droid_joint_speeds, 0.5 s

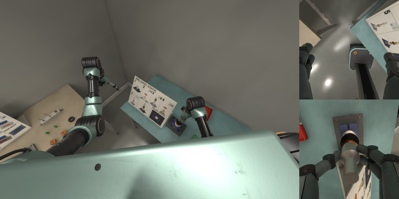R joints -14 12 117 11 -103 -125, 338 -279 199, 0 0 -100, -65 76 0, 27, tips 0 -22 145, 12 21 146, -12 23 146. L joints 33 0 80 0 -113 90, 573 239 311, 0 0 -100, 0 -100 0, 126, tips 0 75 145, 12 -74 147, -12 -74 147. Torso joints 936. Base. Camera 120 -9 901, 50 -6 -86, -12 -99 0

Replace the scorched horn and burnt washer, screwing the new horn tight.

[-0.01, 0.00, 0.00, -0.01, 0.01, 2.19, 0.91, 0.000, 0.007, -0.002, 0.000, -0.004, 0.001, 0.000, -0.009, -0.001, 0.00, 0.00, -0.01, 0.00, 0.00, 0.00, 0.00, 0.000, 0.000, 0.000, 0.000, 0.000, 0.000, 0.000, 0.000, 0.000, 0.000, 0.000, 0.000, 0.000]
